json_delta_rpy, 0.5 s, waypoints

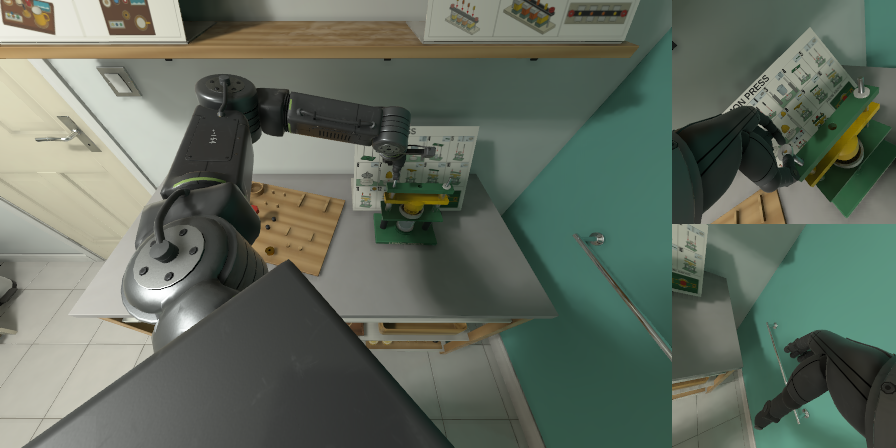R 520 -229 406, 0 0 -100, 100 0 0, 81, tips 13 -10 103, 18 89 104, 3 90 105, -11 90 102, -24 88 86. L 557 307 257, 7 -11 -99, -86 -51 0, 8, tips 15 -24 91, 15 -53 92, 6 -37 54, -8 -35 48, -18 -35 43. Base. Head 48 52. Camera 104 57 661, 41 46 -79, 74 -67 0

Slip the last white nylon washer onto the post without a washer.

{"right": {"position": {"x": 0.2, "y": -0.4, "z": -0.2}}, "left": {"position": {"x": 0.4, "y": -1.6, "z": -11.0}, "rotation": {"roll": 2.9, "pitch": 1.9, "yaw": 0.0}, "grip": 0.00, "thumb": {"thumb_x": -0.1, "thumb_y": -3.9, "thumb_z": -2.0}, "index": {"index_x": 0.8, "index_y": 4.4, "index_z": -2.3}, "middle": {"middle_x": 0.0, "middle_y": 0.0, "middle_z": -0.1}, "ring": {"ring_x": -0.1, "ring_y": 0.7, "ring_z": 0.8}, "little": {"little_x": 0.4, "little_y": 0.5, "little_z": 0.3}}}
